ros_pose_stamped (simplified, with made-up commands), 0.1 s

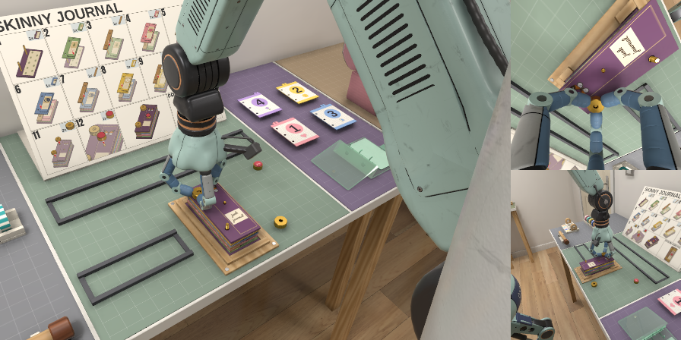R 449 -8 46, 0 -1 -100, -29 96 -1, 18, tips 0 -17 131, 15 8 131, -14 9 131. Base. Camera -40 278 582, 59 -50 -64, -59 -80 7
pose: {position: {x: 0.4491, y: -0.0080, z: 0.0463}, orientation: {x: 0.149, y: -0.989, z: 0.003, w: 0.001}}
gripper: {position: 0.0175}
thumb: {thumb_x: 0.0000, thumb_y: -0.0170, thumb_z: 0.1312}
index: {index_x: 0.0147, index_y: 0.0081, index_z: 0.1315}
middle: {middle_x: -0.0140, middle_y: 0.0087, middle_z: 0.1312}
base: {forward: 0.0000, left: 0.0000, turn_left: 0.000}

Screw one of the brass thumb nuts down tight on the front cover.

pose: {position: {x: 0.4490, y: -0.0080, z: 0.0424}, orientation: {x: -0.117, y: -0.993, z: 0.004, w: -0.002}}
gripper: {position: 0.0028}
thumb: {thumb_x: 0.0000, thumb_y: 0.0030, thumb_z: 0.1162}
index: {index_x: -0.0123, index_y: -0.0069, index_z: 0.1055}
middle: {middle_x: 0.0110, middle_y: -0.0063, middle_z: 0.1062}
base: {forward: -0.0002, left: -0.0002, turn_left: 0.000}
